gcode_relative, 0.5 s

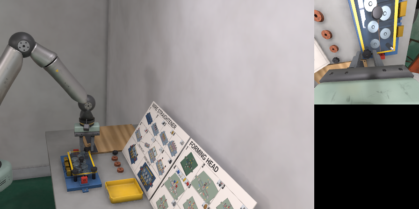R 356 -316 57, 0 0 -100, -52 85 0, 36. Base. Camera -945 -993 807, 91 25 -33, 29 -96 7

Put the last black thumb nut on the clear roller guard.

G91 G1 X8.9 Y-7.1 Z23.7 A0.0 B0.0 C8.2 S35.9
